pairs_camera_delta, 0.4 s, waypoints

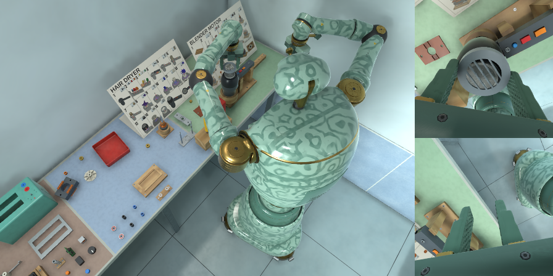R 394 -351 1325, 4 50 87, 48 75 -45, 30. L 106 -343 1364, 3 50 86, 100 -8 1, 63. Base. Camera 2029, -4 -50 -86

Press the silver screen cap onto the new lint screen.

R: position x=+0 y=+0 z=+0 rotation rx=-0.4 ry=-0.4 rz=-0.3 | L: position x=+2 y=+20 z=-5 rotation rx=-0.1 ry=+0.4 rz=+0.2 grip=-9 | base forward=+0 left=+0 turn_left=+0.0
